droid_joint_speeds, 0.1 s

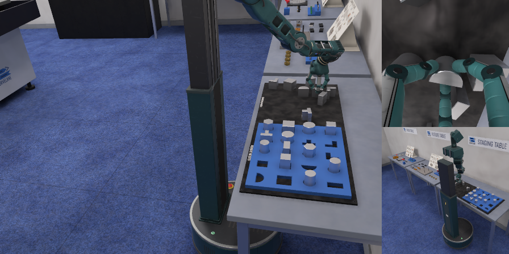R joints -41 37 40 36 -95 64, 377 349 871, 0 0 -100, 91 -42 0, 26, tips 0 -21 151, 18 11 151, -19 11 152. Torso joints 810. Base. Camera 363 -1426 1708, -32 79 -51, 94 32 -10

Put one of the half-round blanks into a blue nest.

[-0.01, -0.18, 0.74, 0.04, -0.44, 0.34, 0.92, 0.000, 0.000, 0.000, 0.000, 0.000, 0.000, 0.000, 0.000, 0.000, 0.000, 0.000, 0.000, 0.00]
